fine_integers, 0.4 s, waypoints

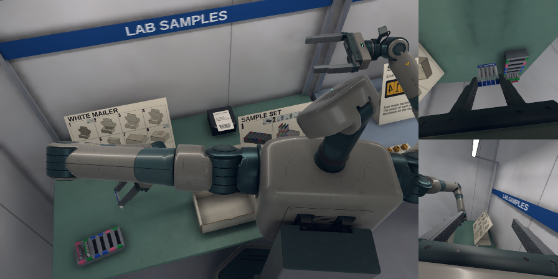R 527 -40 562, -7 100 -7, 100 7 4, 128. L 188 636 133, -32 63 -71, -89 -46 0, 56. Base. Camera -359 239 1292, 58 5 -81, 6 -100 -2
52654,-4004,56232,-11844,-13285,-11566,12800,18793,63551,13279,-22080,13402,9118,5569,0,0,0

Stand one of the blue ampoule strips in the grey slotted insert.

52596,-4021,56243,-11835,-13270,-11577,12800,2342,70681,14092,-22091,13510,9155,4977,11,0,-1
